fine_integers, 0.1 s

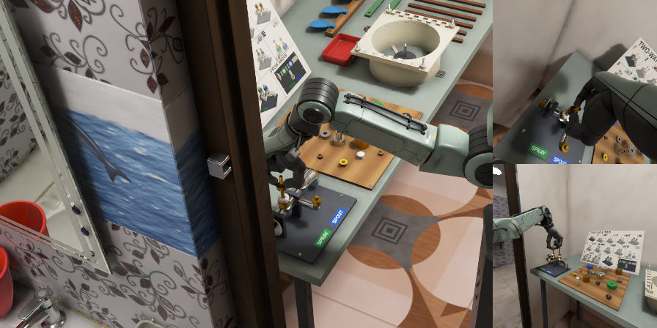R 123 517 120, -6 -14 -99, 40 91 -15, 7, tips 22 37 129, 24 71 130, 8 53 81, -13 50 71. Camera -1084 283 1347, 71 18 -68, 15 -98 -10
12338,51662,12004,-6343,-30372,2282,651,2177,3669,12882,2413,7134,13007,827,5327,8085,-1340,4978,7139

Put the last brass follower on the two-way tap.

12339,51684,10183,-6344,-30375,2232,279,2227,3949,12766,2493,6976,12916,827,5280,8117,-1339,4977,7236
